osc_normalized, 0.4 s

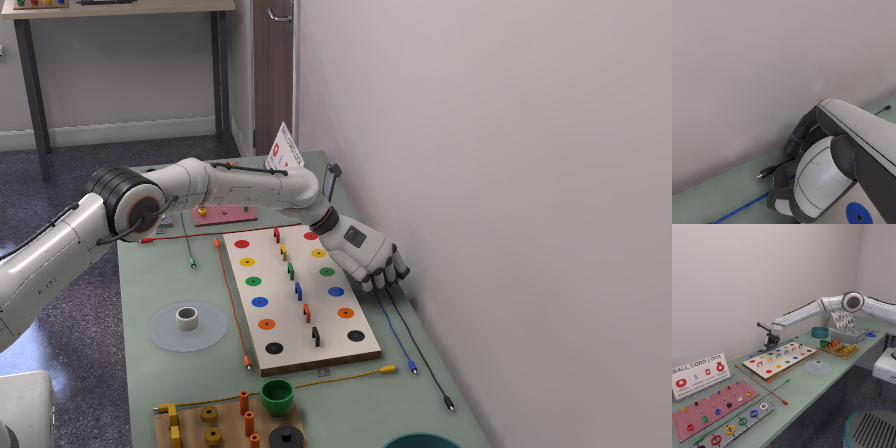R 848 389 12, 33 29 -90, 66 -75 0, 12, tips 24 43 154, 25 91 156, 9 61 105, -14 57 93, -30 56 84. Base. Camera 350 -898 1002, 25 81 -53, 96 -27 4

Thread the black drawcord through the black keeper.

[0.024, -0.017, -0.115, 0.000, 0.000, 0.000, 0.92, -0.004, -0.017, 0.008, -0.004, 0.007, 0.009, 0.000, 0.002, 0.012, 0.001, 0.002, 0.014, -0.004, 0.000, 0.014, 0.000, 0.000, 0.000]
